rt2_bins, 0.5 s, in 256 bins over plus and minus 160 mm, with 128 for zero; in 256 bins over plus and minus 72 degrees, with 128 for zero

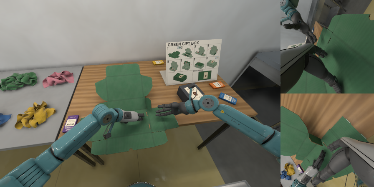R 453 -153 890, 10 99 -7, 32 -10 -94, 96, tips 15 -12 123, 21 106 124, 4 107 125. L 474 -13 794, 40 -5 -92, 0 100 -5, 96, tips 15 16 119, 21 -104 125, 4 -106 125. Base. Head -8 47. Camera 147 -12 1359, 68 -10 -73, -15 -99 0

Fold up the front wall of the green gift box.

0 49 148 125 137 146 119 0 128 128 128 128 128 128 128 128 128 128 128 128 128 128 128 13 128 128 128 128 128 128 128 128 128 128 128 128 128 128
